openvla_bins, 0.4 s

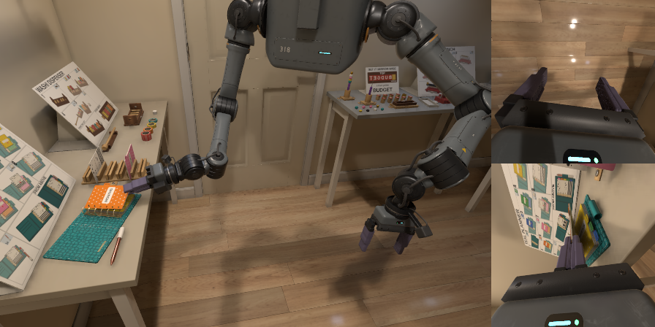R -365 80 837, -93 33 -15, 8 60 79, 2. L 384 235 761, -12 88 45, -99 -10 -6, 94. Base. Camera 1361, 1 -83 -55

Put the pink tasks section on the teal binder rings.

130 128 129 128 128 128 43 128 128 128 128 128 128 255 128 128 128
